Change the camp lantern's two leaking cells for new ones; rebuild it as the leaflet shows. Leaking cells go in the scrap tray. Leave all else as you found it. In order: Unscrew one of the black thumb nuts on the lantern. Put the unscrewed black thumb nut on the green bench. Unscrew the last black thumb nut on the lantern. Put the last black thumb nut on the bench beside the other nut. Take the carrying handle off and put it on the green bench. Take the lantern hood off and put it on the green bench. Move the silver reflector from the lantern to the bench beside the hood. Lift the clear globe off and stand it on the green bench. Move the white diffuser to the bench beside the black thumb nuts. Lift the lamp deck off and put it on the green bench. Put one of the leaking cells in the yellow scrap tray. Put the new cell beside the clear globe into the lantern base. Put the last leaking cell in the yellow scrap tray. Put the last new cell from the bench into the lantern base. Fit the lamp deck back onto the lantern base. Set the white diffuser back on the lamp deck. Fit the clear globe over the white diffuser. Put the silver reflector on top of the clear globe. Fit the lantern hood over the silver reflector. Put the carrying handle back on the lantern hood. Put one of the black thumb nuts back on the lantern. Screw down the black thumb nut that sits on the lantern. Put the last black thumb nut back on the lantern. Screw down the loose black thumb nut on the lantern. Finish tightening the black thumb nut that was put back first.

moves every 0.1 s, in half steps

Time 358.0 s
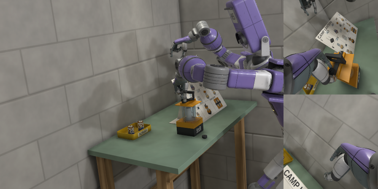C513 R547562746468594512412466532028t516517624i515577626m506544574r490540566e625576770 L545608667500600500520500402016t516474624i516431625m507456568r490460560e570564572

L500500500500452500500t500502500m500500502r500500503
L500500498500430500500i500499500m500500504r500500504
L500500500500418500500i499499500m500500504r500500504e515436517
L500500500500410500500m500500503r500500503
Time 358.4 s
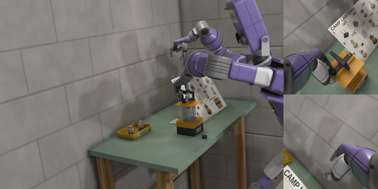C513 R547562746468594512412466532028t516517624i515577626m506544574r490540566e626576770 L545608667500600499567500426018t515476624i515430625m507456572r490460564e573555573

L500498500500402500500t499501500
L500500502500396500500m500500502
L500500502500396502500t500501500e504458589
L500500500500404502500
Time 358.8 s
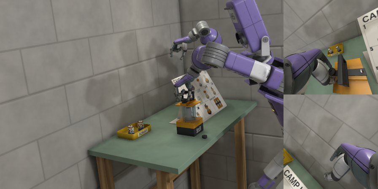C513 R547562746468594512411466532028t516517624i515577626m506544574r490540566e626576770 L545608667500600500600500492019t515477624i515430625m507457574r490460566e573545588

L500500500500418500500
L502500498500440500500t500495500i500504500
L502500500498468500500t500489500i501510500
L502500500498502500500t500488500i501511500e503494505
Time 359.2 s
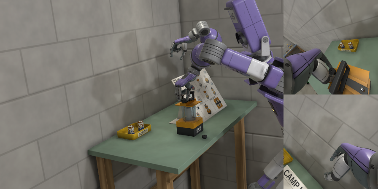C513 R547562746468594512412466532028t516517624i515577626m506544574r490540566e626576770 L545608667500600500596500527011t515472625i515435626m507457574r490460566e574543600

L500500500500536500500t500499499i500501499e501498467
L498502500500566500500t501494498i501505498m500500498r500500499
L500502500500588498500t501489496i502511496m500500497r500500497e495522417
L500500500500598500500t500487496m500500497
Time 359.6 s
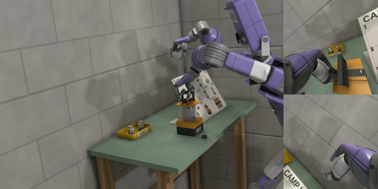C513 R547562746468594512412466532028t516517624i515577626m506544574r490540566e626576770 L545608667500600500597500476010t516471624i516435625m507456572r490460563e573544589

L500500500500604500500t500486496i502513496m500500497r500500497
L500500500500604500500m500500497r500500497e499544428
L500500500500596498500m500500497
L500498500502590498500m500500497r500500497
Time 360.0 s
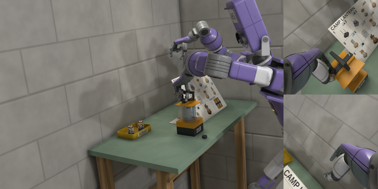C513 R547562746468594512412466532028t516517624i515577626m506544574r490540566e626576770 L545608667500600499555499416010t516471624i516436625m507456568r490460560e573554574

L500500500502578498500
L500500500502564500500t500491498i501509498
L500498502500540500500t500497499i500503499m500500501r500500501
L500500502500516500500t500501500i500499500r500500502
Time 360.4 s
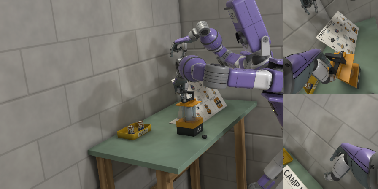C513 R547562746468594512412466532028t516517624i515577626m506544574r490540566e626576770 L545608667500600500519500402011t516472624i515435625m507456568r490460559e570563572

L500500500t500501500i500499500
Lt500501500i501498500
Lt499502500i500497500
Lt500503500i500497500
Li500499500m500500501
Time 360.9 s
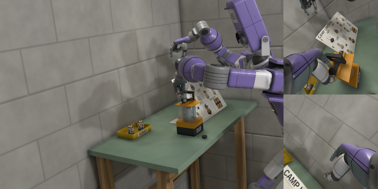C513 R547562746468594512412466532028t516517624i515577626m506544574r490540566e626576770 L545608667500600500519500402016t516475624i516431625m507456568r490460560e570564572

Lt500502500i500499500m500500503r500500503
Lm500500504r500500504
Lt499501500i499499500m499500504r500500504
L500496500i499499500r500500503
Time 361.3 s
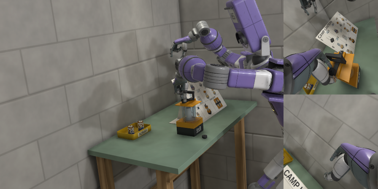C513 R547562746468594512412466532028t516517624i515577626m506544574r490540566e626576770 L545608667500600500519500402018t515476624i515430625m506456573r490460565e570564572

L502480500m500500502
L504466499500498500500t500502500i500498500m500500501e506476499
L512466490500488502500
L523472480499478504500
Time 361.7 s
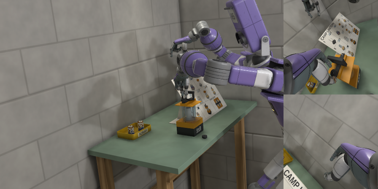C513 R547562746468594512411466532028t516517624i515577626m506544574r490540566e626576770 L547602665499600500525500403020t515478624i515428625m506456574r490460566e572559571

L527478477499470504500
L530484476497464505500
L530488476497462505500
L530488476497462505500
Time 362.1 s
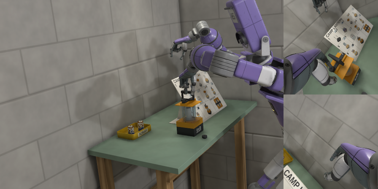C513 R547562746468594512411466532028t516517624i515577626m506544574r490540566e626576770 L553598660495600497550500413021t515478624i515428625m506456574r490460566e577551566

L530488476497462505500e526456491
L532492476497462505500
L532500476495462503500e512478502
L530506476495464503500e503492507
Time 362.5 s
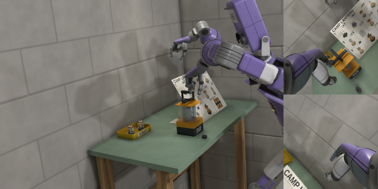C513 R547562746468594512412466532028t516517624i515577626m506544574r490540566e626576770 L559597655493600493569500428021t515478624i515428625m506456574r490460566e582543565

L527516477495462503500e495496515
L523524480495462503500e488502528
L517532487493462503500e482500535
L514538491493464503500
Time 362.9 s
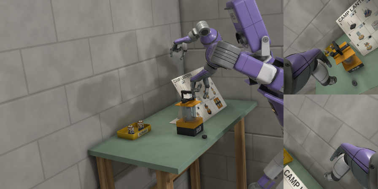C513 R547562746468594512412466532028t516517624i515577626m506544574r490540566e626576770 L564603650493599487589500454021t515478624i515428625m506456574r490460566e580543569

L509540494495468503500
L507550495496476501500
L505570497496486501500
L503590497e472540527
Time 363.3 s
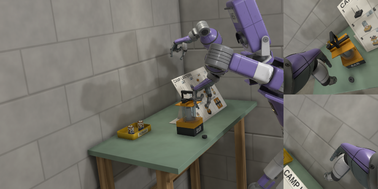C513 R547562746468594512412466532028t516517624i515577626m506544574r490540566e626576770 L566616649494598483595500468021t515478624i515428625m506456574r490460566e575545578

L500602498500500500500e470552524
L500606500e468562524
L500608500e470572526
L500598500e477566524
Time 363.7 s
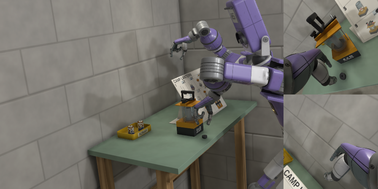C513 R547562746468594512412466532028t516517624i515577626m506544574r490540566e626576770 L566639649494598483595500467021t515478624i515428625m506456574r490460566e569558583

L502578500e482554517
L500548500e492536510
L500524500e495516505
hold
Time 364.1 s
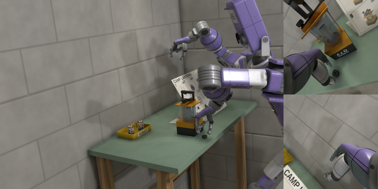C513 R547562746468594512411466532028t516517624i515577626m506544574r490540566e626576770 L566649649494598483594500467021t515478624i515428625m506456574r490460566e566567586

L500500500
hold
hold
L500502500
L502518500
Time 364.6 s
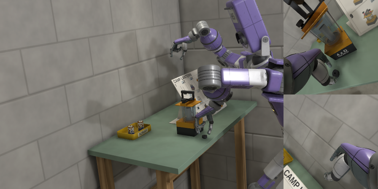C513 R547562746468594512412466532028t516517624i515577626m506544574r490540566e626576770 L566649649494598483594500467021t515478624i515428625m506456574r490460566e566567586

L502534500
L502528498
hold
L500500500
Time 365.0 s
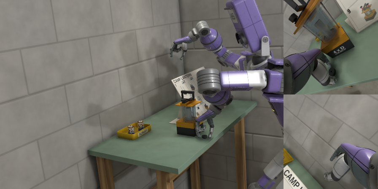C513 R547562746468594512412466532028t516517624i515577626m506544574r490540566e626576770 L566654649494598483594500467021t515478624i515428625m506456574r490460566e565571587

Lt500497500i500502500
Lt500495500i500504500
hold
Lt500496500i500504500
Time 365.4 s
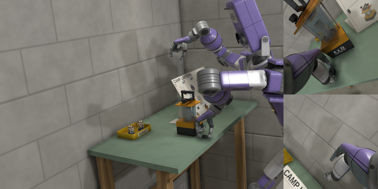C513 R547562746468594512412466532028t516517624i515577626m506544574r490540566e626576770 L566654649494598483594500467015t515474624i515431625m506456574r490460566e566571587

Lt500496500i500504500
Li500504500
Lt500496500i500504500
Lt500497499i500503499
Lt501491498i501508498m500500498r500499498
Lt501486496i502514496m500500497r500500497
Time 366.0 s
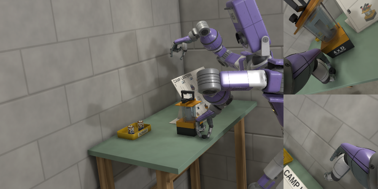C513 R547562746468594512412466532028t516517624i515577626m506544574r490540566e626576770 L566654649494598483594500467010t515470624i516435625m506456573r490459565e566571587

Lt501486496i502514496m500500497r500500497
Lt501485496i502515496m500500497r500500497
Lm500500497r500500497
Lm500500497r500500497
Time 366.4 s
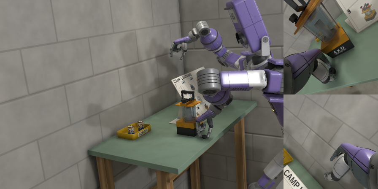C513 R547562746468594512412466532028t516517624i515577626m506544574r490540566e626576770 L566654649494598483594500467009t515470624i516435625m506456569r490460561e566571587

Lm500500497r500500497
L500498500t501483495i502516495m500500497r500499497
L500488500t501482494i502518494m500500497
L500470500t502482494m500500497r500499498
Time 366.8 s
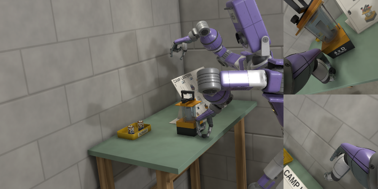C513 R547562746468594512412466532028t516517624i515577626m506544574r490540566e626576770 L566652649494598483594500467009t515470624i515435625m506456565r490459557e566570587

Re498500500 L500444500m500499498r500499499e509456488
L500424500t502482494m500499498r500499499e514440484
L500406500r500499499e521430480
L502396500e526428475
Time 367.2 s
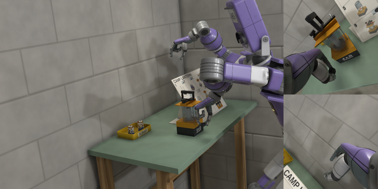C513 R547563746468594512411466532028t516517624i515577626m506544574r490540566e626576770 L566634649494598483594500467009t515469624i515435625m506455562r490457556e569559584

L500392500e531428470
L500392502e534434476
L498396510500494498500e531440488
L494396517500486498500e531442509
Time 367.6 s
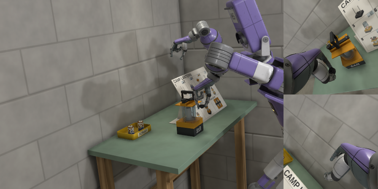C513 R547562746468594512412466532028t516517624i515577626m506544574r490540566e626576770 L566611650495599484596500470009t515469624i515435625m506455562r490457556e576544579

L491402533500476500500e515460536
L490408549500470500500e501478562
L484420564498468500500e505472583
L480434575498468500500
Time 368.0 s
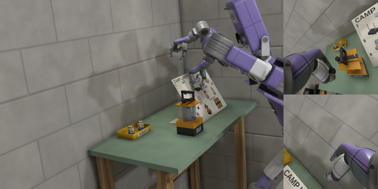C513 R547562746468594512412466532028t516517624i515577626m506544574r490540566e625576770 L564593659498598483599500489009t515469624i515435625m506455562r490457556e578537591

L479448588500466502500
L479468590500468502500
L478498583500476502500
L482532566502486502500
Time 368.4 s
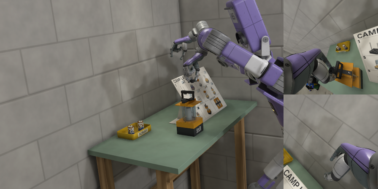C513 R547562746468594512412466532028t516517624i515577626m506544574r490540566e625576770 L559587680503598482599500513009t515469624i515435625m506455562r490457556e581535614

L487564542502492502500
L493582525e477552530
L496570509e475548511
L498548502
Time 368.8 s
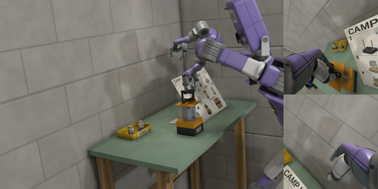C513 R547562746468594512411466532028t516517624i515577626m506544574r490540566e626576770 L558602685502598482599500515009t515469624i515435625m506455562r490457556e578544622

L500524500
L502510500
hold
hold
hold
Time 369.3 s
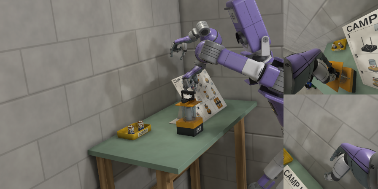C513 R547562746468594512412466532028t516517624i515577626m506544574r490540566e626576770 L558604685502598483599501515009t515469624i515435625m506455562r490457556e577546622

L504500501
L505502503
L503502503500500498500
L502504500
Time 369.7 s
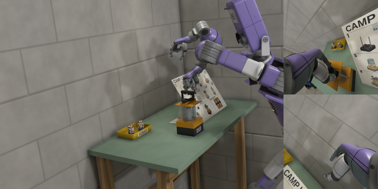C513 R547562746468594512412466532028t516517624i515577626m506544574r490540566e626576770 L559605685503598483599500515009t515469624i515435625m506455562r490457556e577546623

L500504500
hold
L498502500
L498502498
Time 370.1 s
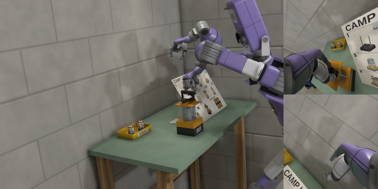C513 R547562746468594512412466532028t516517624i515577626m506544574r490540566e626576770 L558605685503598483599500515009t515469624i515435625m506455562r490457556e576547623

L502502498
L504500499
L503500503
L499500504
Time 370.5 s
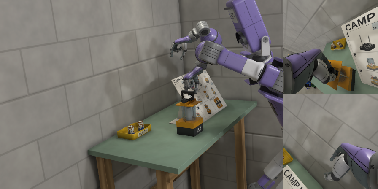C513 R547562746468594512412466532028t516517624i515577626m506544574r490540566e626576770 L559605685503598483599500515009t515469624i515435625m506455562r490457556e576547622

L497502503
L496502501
L497502497
L499502494
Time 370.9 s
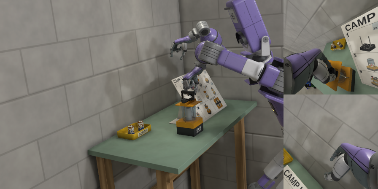C513 R547562746468594512412466532028t516517624i515577626m506544574r490540566e626576770 L558606685503598483599500515009t515470624i515435625m506455562r490457556e576547623

L503502497
L504502499
L503500503
L501500504t500482494i503519493
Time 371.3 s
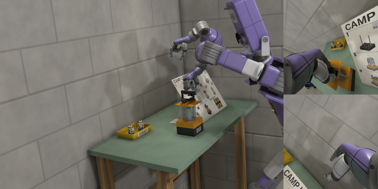C513 R547562746468594512411466532028t516517624i515577626m506544574r490540566e626576770 L559606685503598483599500515009t515469624i515435625m506455562r490457556e576547622

L500502502
L498504500
hold
hold
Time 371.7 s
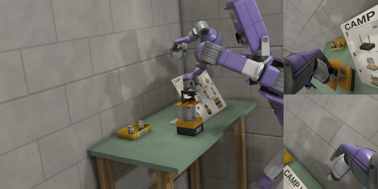C513 R547562746468594512412466532028t516517624i515577626m506544574r490540566e626576770 L559606685503598483599500515009t513470624i515436625m506455562r490457556e576547623

hold
L500502500
L500506500t503482494
L500508500
L500506500
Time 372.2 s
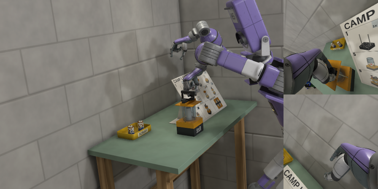C513 R547562746468594512412466532028t516517624i515577626m506544574r490540566e626576770 L559607685503598483599500515009t514470624i515436625m506455562r490457556e576548623

L500504500
hold
hold
L500502500500514500500t503483495i503517495
L502502500500528500500t503484495i503516495e489506475
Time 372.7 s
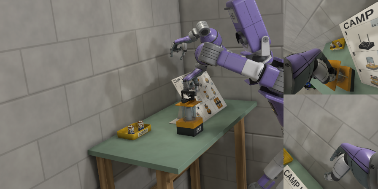C513 R547562746468594512412466532028t516517624i515577626m506544574r490540566e626576770 L559608685502598483599500511009t514470624i515436625m506455562r490457556e576548622

L502502500500534500500t502485495i503515495e481520472
L500502500500540500500t501485496
L500502500500564500500t501486496i502515496
L502502500500590500500i501513496
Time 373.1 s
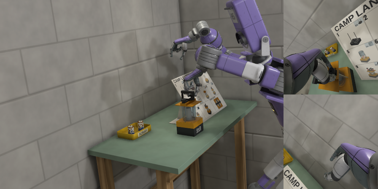C513 R547562746468594512412466532028t516517624i515577626m506544574r490540566e626576770 L559608685496598483597500477010t514471624i516436625m506455562r490457556e572551613

L502502498500600500500e479520408
L502502498500604498500i502513496
L502502498500606498500e486538411
L500502498500602498500
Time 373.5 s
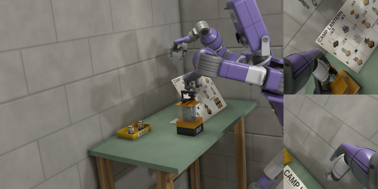C513 R547562746468594512411466532028t516517624i515577626m506544574r490540566e626576770 L559608685485598489555499417010t515471624i515436625m506455562r490457556e568556595

L500502498502590500500
L500502498502574500500t501489497i501510497
L498502500502544498500t500496499i500503499
L498502502500512498500t500501500i500499500
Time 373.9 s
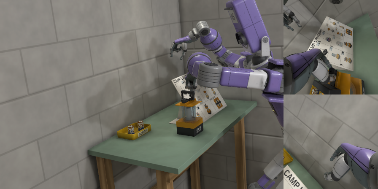C513 R547562745468594512412466531028t516517624i515577626m506544574r490540566e625577770 L559608685482598499506500400011t515471624i515436625m506455562r490457556e567565587

L500502502500476500500t500501500
L500502502500446500500t500501500i500498500e507462516
L500500502500420500500t500502500i500497500
L499498504500406500500t500504500i500496500
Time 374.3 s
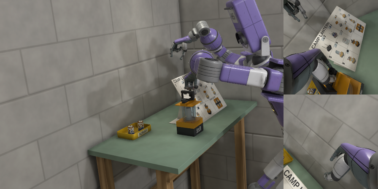C513 R547562746468594512412466532028t516517624i515577626m506544574r490540566e626576770 L558608685483598494532499405014t515473624i515433625m506455562r490457556e568558591

L497498503502398500500i500497500
L495500503500398502500m500501502r500501502e518460588
L496498501500398502500m500501506r500501505
L498498502500398502500m500500507r500503506
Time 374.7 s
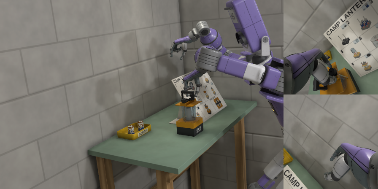C513 R547562746468594512412466532028t516517624i515577626m506544574r490540566e625576770 L558608685493599484592500462019t515477624i515430625m506456565r490458558e571551609

L498500500500410500500m500500506r500502506e523492585
L500500500498430500500t500497500i500502500m500500507r500501506
L500498500498460500500t500491500i500507500
L500500500500488502500t500488500i500511500m500500503
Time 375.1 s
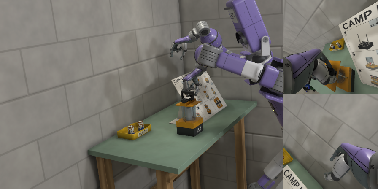C513 R547562746468594512412466532028t516517624i515577626m506544574r490540566e626576770 L558608685502598483599500513014t515473624i515432625m507457574r490460565e575550622

L500502498500524500500t500495500i500506500
L500502498498556500500t501496498i501502499m500500499r500499499
L500502498500582500500t501491497i502507497m500500497r500500497
L502502498500596500500t500487495i502510496e478508411
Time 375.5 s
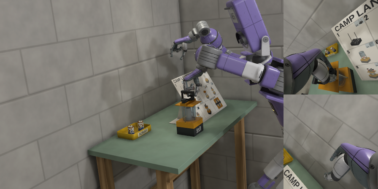C513 R547562746468594512412466532028t516517624i515577626m506544574r490540566e626576770 L558608685496598483597500477011t516472624i516436625m507456573r490460565e572551613

L502502498500602498500t500487496m500500497r500500497
L502500498500604498500t499485496i501512497m500500497r500500497e481532406
L502500498500606500500m500500497r500500497
L500500498500604500500m500500497r500500497
